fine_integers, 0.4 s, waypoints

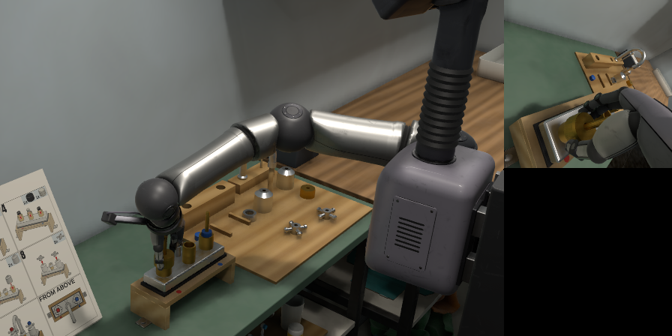R 482 117 123, 0 0 -100, 31 -95 0, 34, tips 11 15 104, 21 61 106, 5 62 106, -8 34 50. Base. Camera -211 1127 928, 41 -79 -45, -87 -49 7
48217,11724,12306,-31007,-4960,-69,3403,1140,1502,10433,2097,6097,10588,481,6234,10562,-803,3366,4970,0,0,0

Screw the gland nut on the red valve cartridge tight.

48148,11796,12315,-31013,-4911,-90,4860,1246,843,10430,2002,7112,10489,482,6971,10460,-804,3366,5354,-26,14,2
